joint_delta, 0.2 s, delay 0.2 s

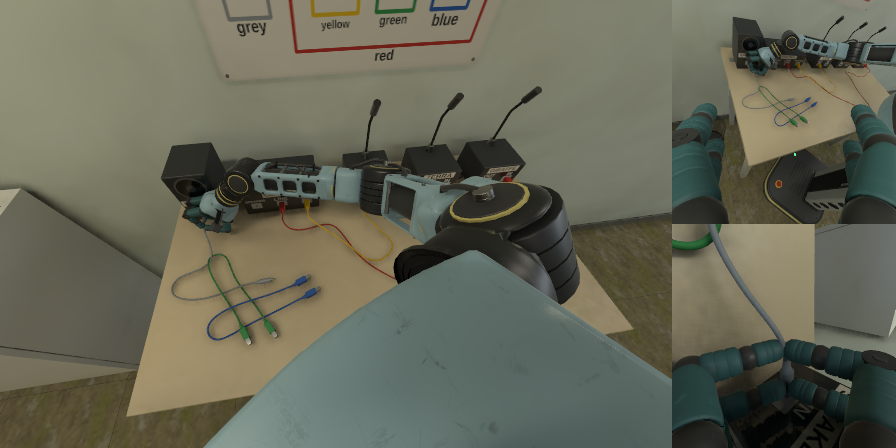R joints 46 29 -58 75 69 -45 -19, 612 -59 30, 43 56 -71, 49 52 70, 0, tips 19 -7 109, 19 7 108, -19 11 109, -19 -6 108. L joints 88 119 -71 126 -26 73 -132, 323 297 362, 31 -81 -49, -81 -49 30, 112, tips 19 66 131, 19 -66 131, -19 -66 131, -19 66 131. Torso joints 651. Base. Head -45 56. Camera 99 -47 579, 40 -40 -83, -71 -71 0

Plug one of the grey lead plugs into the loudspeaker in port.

R503497502488506499493511t500490500i500509500m500505500r500490501 L500499500498500500500500 B500500500
